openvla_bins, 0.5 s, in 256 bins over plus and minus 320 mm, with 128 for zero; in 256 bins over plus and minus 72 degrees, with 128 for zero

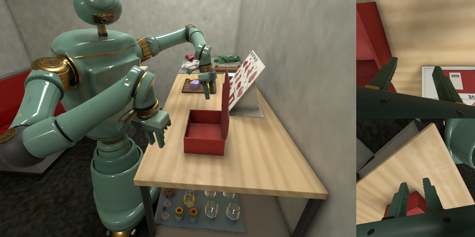R -68 75 597, 14 76 64, -87 -22 45, 26. L 163 -124 967, 22 89 39, 46 -45 77, 63. Base. Camera 1300, -4 -87 -50

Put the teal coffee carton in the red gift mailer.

128 128 128 128 128 128 61 142 104 178 130 118 130 145 128 128 128
